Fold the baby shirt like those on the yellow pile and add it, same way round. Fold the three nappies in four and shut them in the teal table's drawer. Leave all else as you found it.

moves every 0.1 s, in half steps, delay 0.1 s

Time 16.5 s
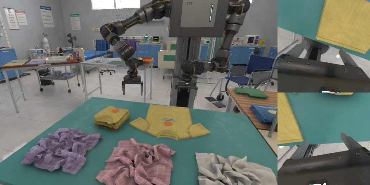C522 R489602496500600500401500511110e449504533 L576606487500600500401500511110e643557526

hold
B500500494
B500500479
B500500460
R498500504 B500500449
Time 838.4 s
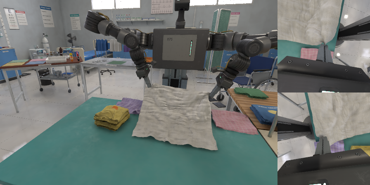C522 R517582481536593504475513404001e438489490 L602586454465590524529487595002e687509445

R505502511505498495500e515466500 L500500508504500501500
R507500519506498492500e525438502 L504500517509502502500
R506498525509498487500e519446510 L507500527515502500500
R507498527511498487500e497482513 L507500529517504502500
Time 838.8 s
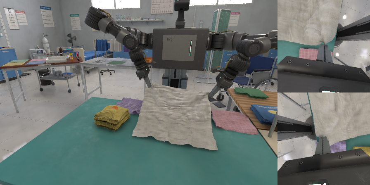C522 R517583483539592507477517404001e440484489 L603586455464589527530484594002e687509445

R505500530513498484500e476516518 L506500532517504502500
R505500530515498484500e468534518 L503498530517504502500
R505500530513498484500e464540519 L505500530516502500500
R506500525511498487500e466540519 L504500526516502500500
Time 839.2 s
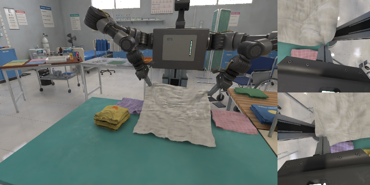C522 R519583489548587514480527406001e438484492 L604586461464586537532474591002e688511446

R505498519510498489500e471534518 L505500519513502501500
R503500512e480528511 L503500512508502500500
R500500500503500497500e489518505 L500500502
R498502490502500501500e497514497 L498502492501500498500
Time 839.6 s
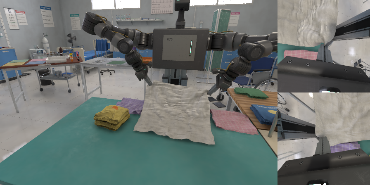C522 R520582492552583519483532407001e432490495 L604586464464583543533468589002e689512446

R494502475503500503500e499512494 L495502481501500496500
R489502464502498508500e501514489 L493502471499502494500
R486502454502498508500e505514486 L488504462499502494500
R482502447502498510500e510512481 L487504456497502495500
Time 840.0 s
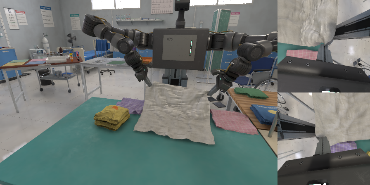C522 R518583487550584521482533407001e432493495 L604587461467584544533467588002e686511444

R483504442502498510500e518504475 L486506452498500492500
R483504440503498512500 L488506452498500492500
R483506442503498512500 L488508452498502492500
R484508444502500510500 L488508453496502493500
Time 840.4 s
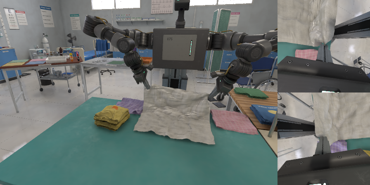C522 R515584477544587523481534408001e435494490 L601588452471585543532466589002e680510440

R485512448500500508500 L487512456496502493500
R484520452500500506500 L487516458496500493500
R484528452501498506500 L488526460498502490500
R484538452501498506500 L488532460498502490500
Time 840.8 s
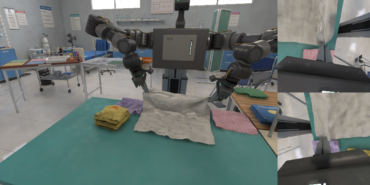C522 R512586467540589524480534408001e439494485 L599590443475588542531467589002e672509437

R486544452501498506500 L488538460498502490500
R486550452501500506500e519536470 L488542460496500493500
R486548454501500506500e518540473 L490542459496500493500e452510483
R487546456e524536471 L488540460497502495500
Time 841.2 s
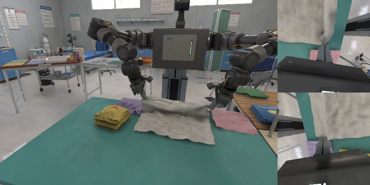C522 R509595458537590525479534408001e444498479 L596598436481589541530466589002e663511433

R487542458501500504500e524526473 L488536460499502494500
R487542458501500504500 L491536463
R487540458501498504500 L491536463501500496500
R488538460503498503500 L491534463501500496500
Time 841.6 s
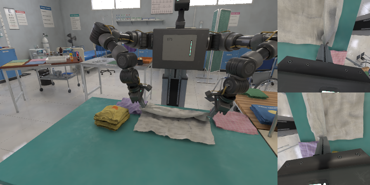C522 R507603450534590526479535409001e448504474 L594605429484590540530466589002e654513431

R488536460 L491534463501500496500
R489536464504500501500e525538477 L491534465503500495500
R489534464e526540481 L492532467
R492532467502500501500 L490528468
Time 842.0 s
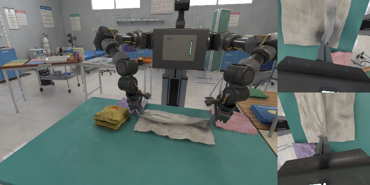C522 R505609442533590529479537409001e454510469 L593611422487590542529463588002e646517429

R490528468 L492524469
R492524469 L493522471500502500500
R493524471 L493520473
R493522473 L492518475
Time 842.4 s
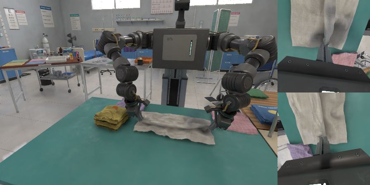C522 R503615436532590529479537409001e459515466 L591616416487590542529463588002e637520428

R492518477 L493514479
R494512485 L496510484
R498506492
hold
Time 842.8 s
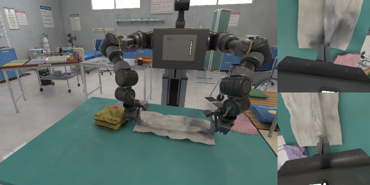C522 R502618432533590529479537409001e463518464 L590618412487590542530463588002e631523428

L500500500
L500500500
hold
R499500496502500500500 L500500498
R499502494 L499502496
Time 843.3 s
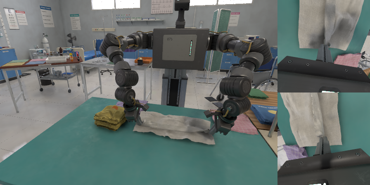C522 R502618432533590529479537409001e463518464 L590618412487590542530463588002e631523428

R498504490 L498506490502500500500
R495508487502500500500 L497508486504500499500
R494508483504498499500 L496508484504500499500
R494510483e528520487 L496508484504500499500
